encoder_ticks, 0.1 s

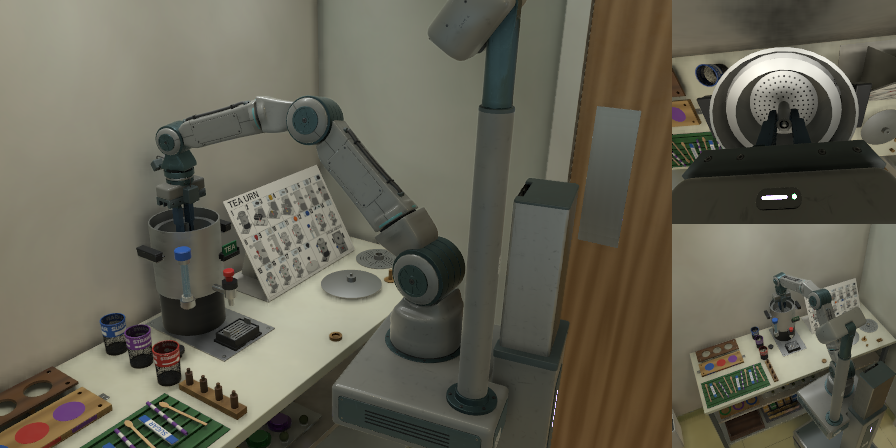R joints 13 41 20 68 -14 73 17, 678 -22 255, 1 -1 -100, -18 -98 0, 19. Torso joints 511. Base. Camera -273 1097 842, 41 -83 -38, -90 -44 -1
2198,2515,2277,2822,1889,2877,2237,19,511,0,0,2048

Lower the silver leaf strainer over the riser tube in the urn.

2207,2518,2293,2822,1877,2878,2244,9,509,0,0,2048
